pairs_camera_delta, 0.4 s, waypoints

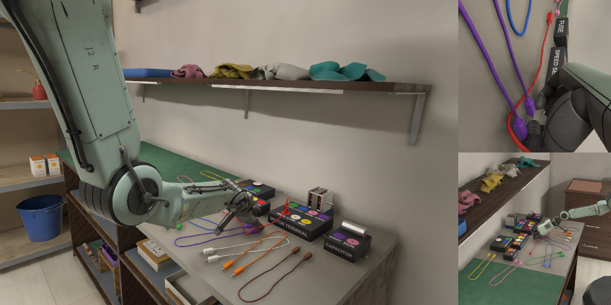R 97 243 935, 65 64 41, -34 -24 91, 10, tips 22 35 129, 24 77 130, 8 52 90, -13 48 80. Base. Camera 468, 3 -97 -25

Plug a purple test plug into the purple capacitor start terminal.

position x=-20 y=+2 z=-7 rotation rx=+0.1 ry=-0.4 rz=-0.1 grip=+1 thumb thumb_x=+1 thumb_y=+0 thumb_z=-1 index index_x=+0 index_y=+0 index_z=+0 middle middle_x=+0 middle_y=+0 middle_z=+0 ring ring_x=+0 ring_y=+0 ring_z=+0
